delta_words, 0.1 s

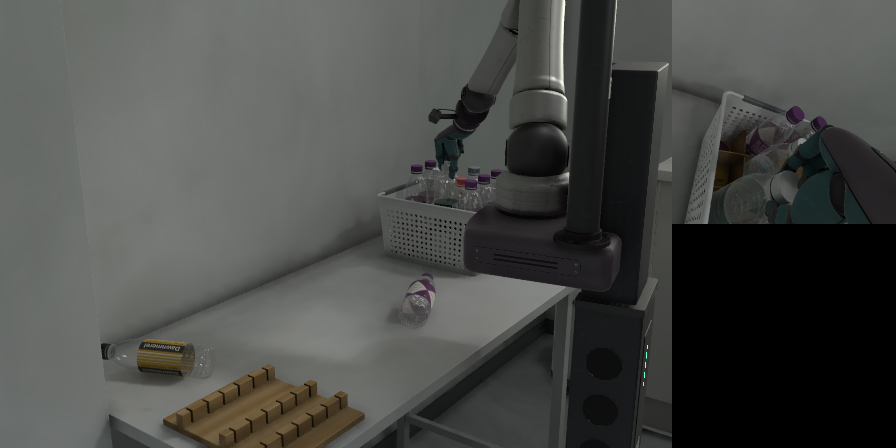R 271 455 1946, 3 100 6, -41 -4 91, 11, tips 15 28 124, 15 63 126, 7 44 69, -10 41 61, -21 40 55. Base. Camera 1453, -1 29 96, 100 2 0

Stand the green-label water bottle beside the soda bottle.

R right 1 down 29 tipaway 0 close 11t500505499i501496499m500500500r500500500l500500500
